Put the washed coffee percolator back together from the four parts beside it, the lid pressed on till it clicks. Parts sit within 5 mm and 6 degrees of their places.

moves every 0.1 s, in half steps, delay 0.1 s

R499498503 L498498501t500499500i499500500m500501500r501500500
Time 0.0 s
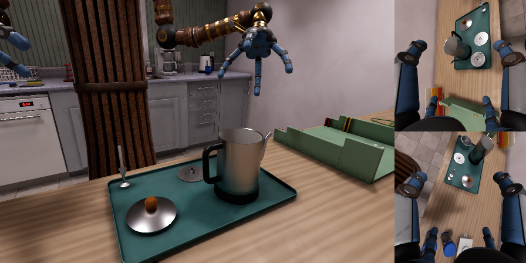C521 R404512345561578513509510401195t500390679i609500679m500609679r391500679e335476436 L547514429478569431410512541195t500610679i610500679m500390679r390500679e467483514

L494510494t500494500i494500500m500506500r506500500
L484528481t500488500i488500500m500512500r512500500
L478540474505502497500t500489500i488500500m500512500r512500500
L478540471512504493500t500491500i489500500m500511500r511500500
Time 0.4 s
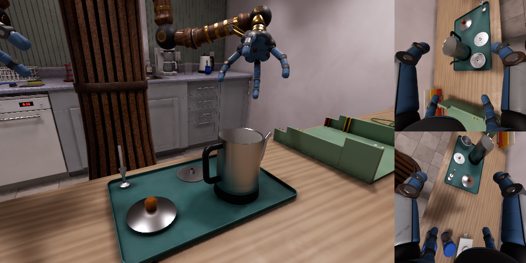C521 R404512345561578513509510401195t500390679i609500679m500609679r391500679e335476436 L544520425477570432410512542178t500599679i599500679m500401679r401500679e465484514

L481538472519506489500t500494500i489500500m500511500r511500500
L481534472525508488500t500495500i489500500m500511500r511500500
L479534473529510486500t500495500i489500500m500511500r511500500
L479534473530512485500t500493500i489500500m500511500r511500500
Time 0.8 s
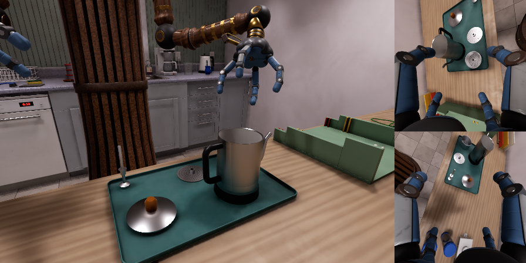C521 R404512345561578513509510401195t500390679i609500679m500609679r391500679e335476436 L541529419480582447414512550157t500591679i586500679m500414679r414500679e467483511

L479534473530510485500t500492500i489500500m500511500r511500500
L481534472530510485500t500491500i488500500m500512500r512500500
L479534473530510485500t500491500i488500500m500512500r512500500
L479534473530510485500t500491500i488500500m500512500r512500500
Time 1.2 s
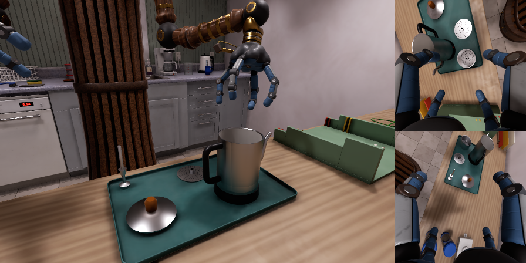C521 R404512345561578513509510401195t500390679i609500679m500609679r391500679e335476436 L537537413487594469420508559133t500581679i572500679m500428679r428500679e470483505

L481536472530512485500t500491500i495500500m500505500r505500500
L480536470530512485500t500491500i495500500m500505500r505500500
L479534473529510486500t500490500
L481530476527508487500t500498499i494500499m500506499r506500499
